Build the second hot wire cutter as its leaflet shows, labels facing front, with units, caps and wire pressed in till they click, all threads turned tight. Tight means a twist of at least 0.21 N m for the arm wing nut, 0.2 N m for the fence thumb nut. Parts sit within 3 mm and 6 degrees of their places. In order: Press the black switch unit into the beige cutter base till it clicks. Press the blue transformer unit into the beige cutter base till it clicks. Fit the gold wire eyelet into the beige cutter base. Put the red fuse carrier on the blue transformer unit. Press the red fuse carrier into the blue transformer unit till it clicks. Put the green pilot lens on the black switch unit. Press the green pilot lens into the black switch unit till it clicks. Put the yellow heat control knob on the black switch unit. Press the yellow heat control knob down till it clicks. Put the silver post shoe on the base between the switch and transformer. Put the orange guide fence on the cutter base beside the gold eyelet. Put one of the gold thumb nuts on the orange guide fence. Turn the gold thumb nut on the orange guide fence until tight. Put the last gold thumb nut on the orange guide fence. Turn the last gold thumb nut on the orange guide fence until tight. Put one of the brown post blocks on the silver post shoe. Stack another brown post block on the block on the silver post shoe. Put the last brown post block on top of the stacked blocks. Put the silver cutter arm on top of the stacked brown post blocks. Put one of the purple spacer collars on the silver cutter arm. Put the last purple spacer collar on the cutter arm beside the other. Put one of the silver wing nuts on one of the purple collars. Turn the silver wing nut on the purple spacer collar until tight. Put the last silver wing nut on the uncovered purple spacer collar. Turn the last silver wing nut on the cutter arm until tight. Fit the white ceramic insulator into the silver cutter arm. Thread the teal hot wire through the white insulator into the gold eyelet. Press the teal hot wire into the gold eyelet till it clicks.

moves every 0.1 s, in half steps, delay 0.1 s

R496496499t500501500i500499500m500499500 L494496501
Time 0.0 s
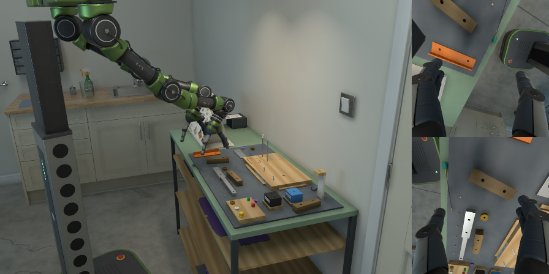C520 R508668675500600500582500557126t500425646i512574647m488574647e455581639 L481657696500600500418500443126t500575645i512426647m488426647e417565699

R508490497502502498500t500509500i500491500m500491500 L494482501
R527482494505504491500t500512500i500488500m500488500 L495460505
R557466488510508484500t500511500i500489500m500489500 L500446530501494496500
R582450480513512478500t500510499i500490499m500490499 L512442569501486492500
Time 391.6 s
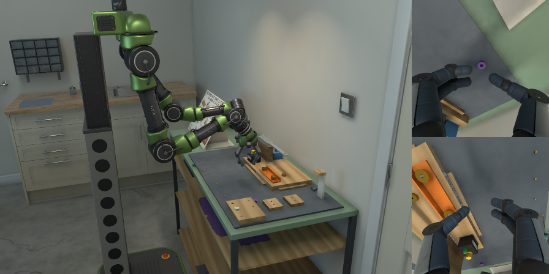C520 R545668632499600500400499497038t500472645i512527647m488527647e451635599 L549681731500600500548500588027t500522630i512479631m488478630e454624706

L501544504
L498536502
L498530500
L498520500
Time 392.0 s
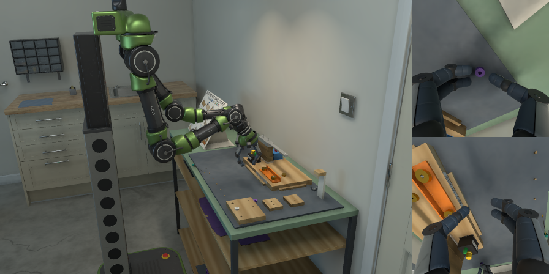C520 R546668631499600500400499497038t500472645i512527647m488527647e451635599 L549689732500600500548500588027t500522630i512479631m488478630e455623706

hold
hold
hold
Lt500496500i500504500m500504500
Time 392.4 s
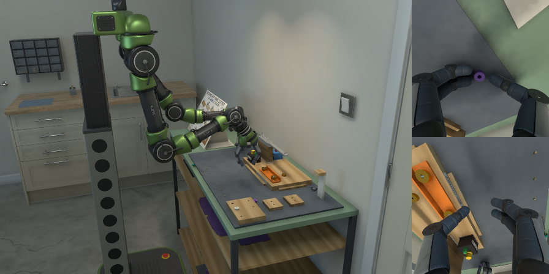C520 R545668631499600500400499497038t500472645i512527647m488527647e451635599 L549691732500600500548500588026t500522629i512479631m488478630e456623706

Lt500495500i500505500m500505500
Li500505500
Lt500495500i500505500m500505500
Lt500495500i500505500m500505500
Lt500495500i500505500m500505500
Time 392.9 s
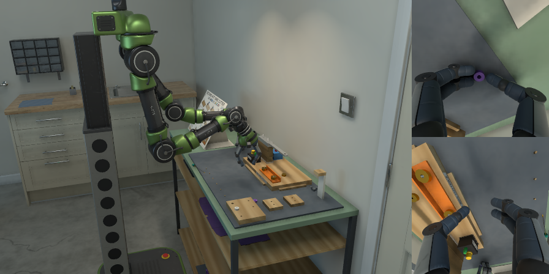C520 R545668631499600500400499497038t500472645i512527647m488527647e451635599 L549691732500600500548500588017t500518629i512484631m488483630e456623706

Lt500495500i500505500m500505500
Lt500495500i500505500m500505500
Lt500501500i500505500m500499500
Lt500498499i500501499m500502499
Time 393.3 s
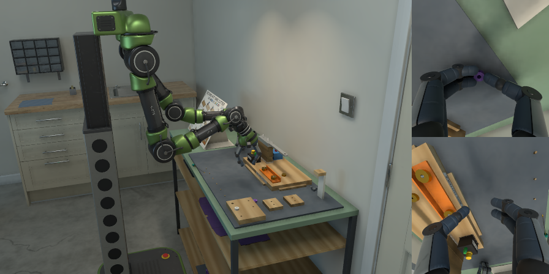C520 R545668631499600500400499497038t500472645i512527647m488527647e451635599 L549691732500600500548500588008t500513630i512488631m488487631e456623706

Lt500497498i500502498m500502498
Li500501498
Lm500503499
Li500502499
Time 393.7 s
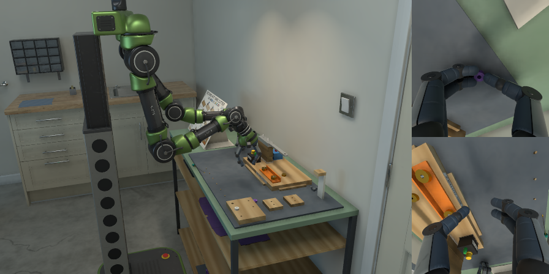C520 R545668631499600500400499497038t500472645i512527647m488527647e451635599 L549691732500600500548500588008t500513629i512489631m488487631e456623706

hold
hold
L498494500
L498486500
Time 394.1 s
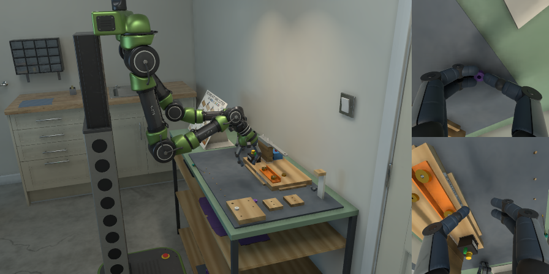C520 R545668631499600500400499497038t500472645i512527647m488527647e451635599 L549691732500600500548500588008t500513629i512489631m488487631e456623706

L498464500
L501440496500502500500
L510418472500506500500
L523408446500510500500
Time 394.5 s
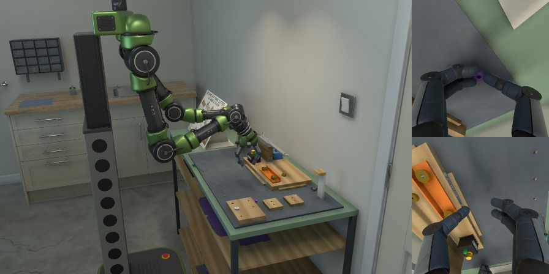C520 R546668631499600500400499497038t500472645i512527647m488527647e451635599 L549686732500600500549500587008t500513629i512489631m488487631e455624706

L535410420500512500500
L543416407500514500500
L546422398500516500500
L548422396500516500500
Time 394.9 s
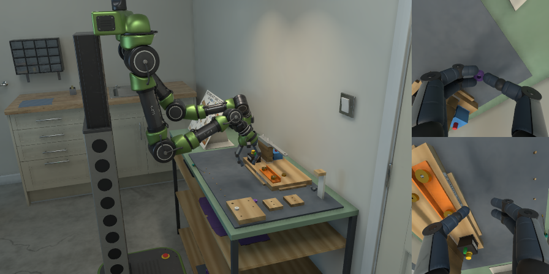C520 R545668631499600500400499497038t500472645i512527647m488527647e451635599 L555671721500600500554500584008t500513629i512489631m488487631e459622702

L546422396500518500500
L546422396498518500500
L546422396498518500500
L544424401498516500500
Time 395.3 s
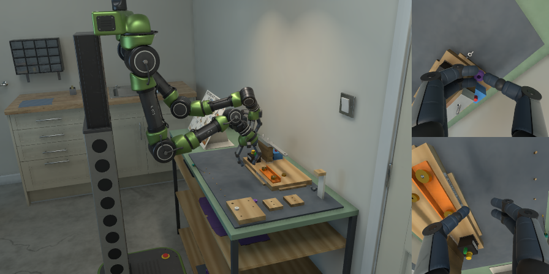C520 R546668631499600500400499497038t500472645i512527647m488527647e451635599 L563658703500600500563499578008t500513629i512489631m488487631e467616695

L537444420500512500500
L524466444500508500500
L512486470
hold
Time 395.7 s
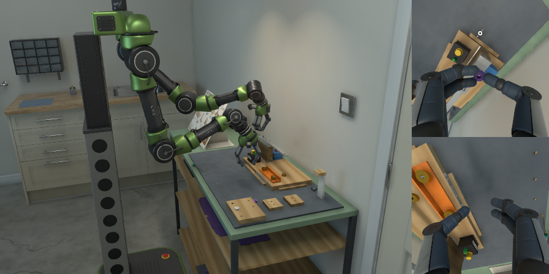C520 R546668631499600500400499497038t500472645i512527647m488527647e451635599 L570648688500600500569500573008t500513629i512489631m488487631e474608689

hold
hold
hold
L498508502496502501500
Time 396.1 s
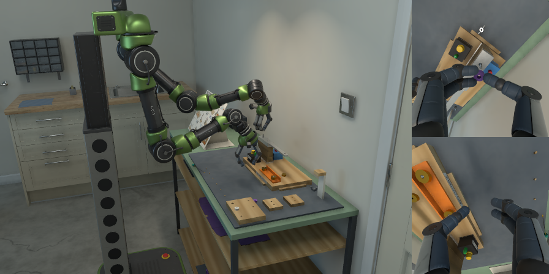C520 R545668631499600500400499497038t500472645i512527647m488527647e451635599 L571647686500600500569500572008t500513629i512489631m488487631e475607688

L499516504492502503500
L499522506489500506500
L499522506489500506500
L499514504
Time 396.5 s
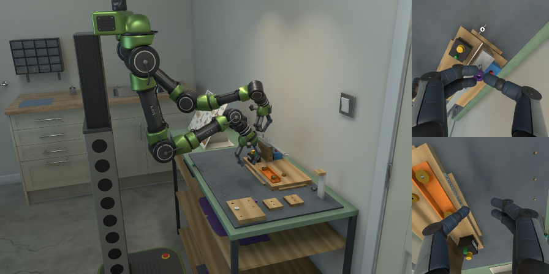C520 R545668631499600500400499497038t500472645i512527647m488527647e451635599 L571650686498600497570504572008t500513629i512489631m488487631e475607689

hold
L498504500
L498508500
L496512501
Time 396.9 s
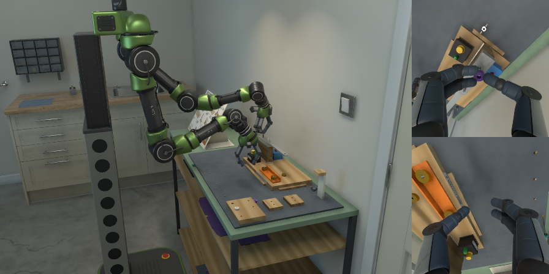C520 R546668631499600500400499497038t500472645i512527647m488527647e451635599 L572652687497600493570507571008t500513629i512489631m488487631e476607690

L498512500
L498508500
Lt500498500m500504498
hold
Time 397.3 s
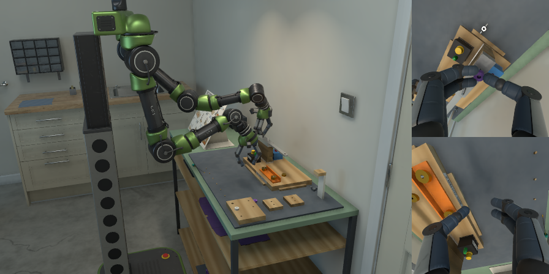C520 R545668631499600500400499497038t500472645i512527647m488527647e451635599 L572654687497600493570507571008t500513629i512489631m488487631e476607690

hold
L496504501
L496510501
L496514501
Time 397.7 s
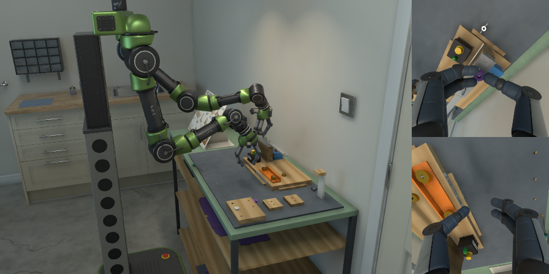C520 R545668631499600500400499497038t500472645i512527647m488527647e451635599 L572654687497600493570507571008t500513630i512489631m488488631e476607690

L498512500
L498508500
hold
hold
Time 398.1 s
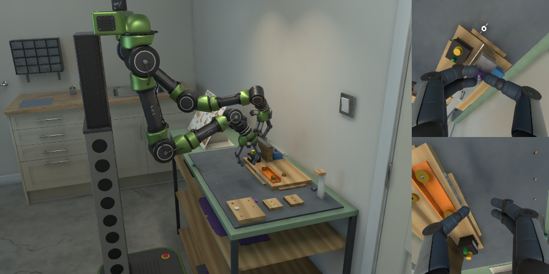C520 R546668631499600500400499497038t500472645i512527647m488527647e451635599 L572657687497600493570507571008t500513630i512489631m488488631e475607690

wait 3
L496500503
hold
hold
Rt500498501i500503500m500502500
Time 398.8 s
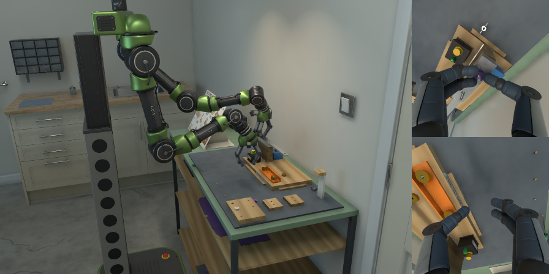C520 R545668631499600500400499497038t500472645i512527647m488527647e451635599 L572657687497600493570507571008t500513630i512489631m488488631e475607690

Rt500487504i500514503m500514503
Rt500470504i500530503m500529503
Rt500460500i500536501m500541500
Rt500468498i500535498
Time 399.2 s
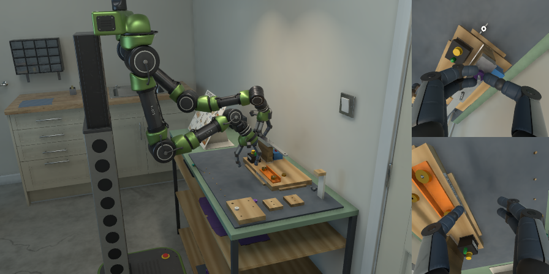C520 R545668631499600500400499497075t500453650i512545650m488545650e451635599 L571657687497600493570507571008t500513630i512489631m488488631e475607690

Rt500478496i500523496m500522496
Rt500490497i500512497
hold
hold
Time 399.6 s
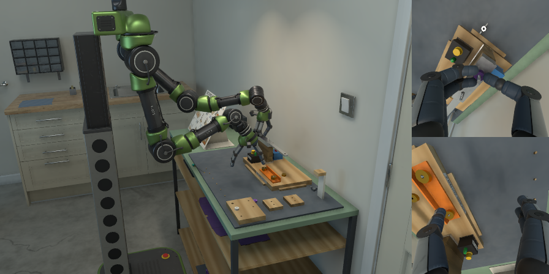C520 R545668631499600500400499497126t500426646i512573647m488573647e451635599 L571657687497600493570507571008t500513630i512489631m488488631e475607690

R498502484500512500500t500508500i500492500m500492500 Lt500499499i500501499m500502499
R499506464500528500500t500512500i500488500m500488500 Lt500501500i500501500m500501500
R501514437500546500500t500512500i500488500m500489500 L498498500t500502500i500498500m500498500
R503518419500560500500t500511499i500489499m500490499 L498496500t500503500i500497500m500497500
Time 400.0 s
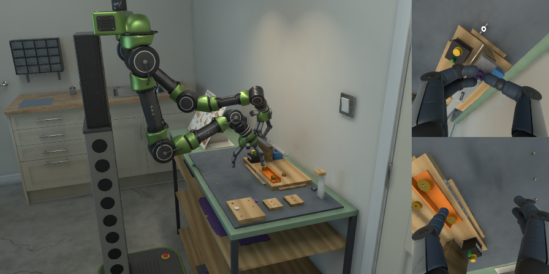C520 R546669628499600500400499506113t500434646i512565647m488564647e451635599 L571657687497600493570507571008t500513629i512488631m488488631e475607690

R503522407500568500500t500511500i500489500m500489500 L498484500t500504500i500495500m500495500
R502522403498572500500t500512500i500489500m500489500 L496468501t500507500i500492500m500493500
R502522403498574498500t500512500i500488500m500488500 L497442508i500494500
R502520403498574498500t500512497i500488497m500489497 L495426521500498500500
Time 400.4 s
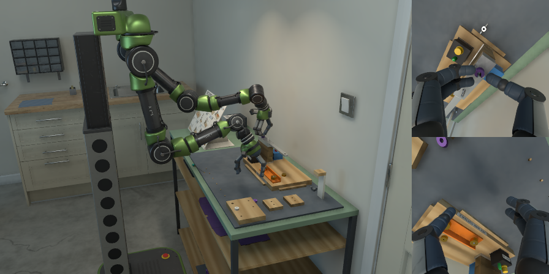C520 R546673612499600501411498545088t500447646i512552647m488552647e450635597 L571654687497600493570507571019t500519629i512483631m488482631e475607690

R502520403498572498500t500512492i500488493m500489493 L492446558500490500500
R502522403498572500500t500513487i500487487m500488487 L485482595500482500500m500500499
R502522403498572500500t500512486i500488486m500488486 L483512624500478500500
R503520405498570500500t500511490i500490490m500489490 L482522632500476500500
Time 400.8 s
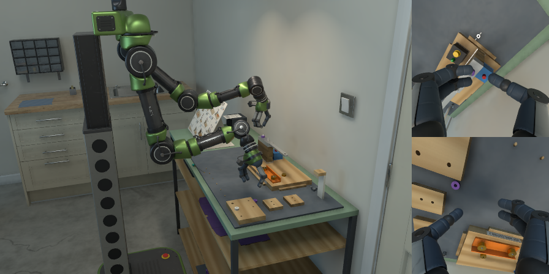C520 R547677594500600501439499579056t500463636i512535638m488536638e451635596 L570647697497600493565507576024t500521630i512480631m488480631e476607694

R503516419498560500500t500511495i500490495m500489495 L483524634500476500500
R501512437498546500500t500504500i500498500m500497500 L480524632500476500500
R499506464498528500500t500505498i500496499m500496499 L482524632500476500500
Rt500503500i500497500m500497500 L480524630500476500500
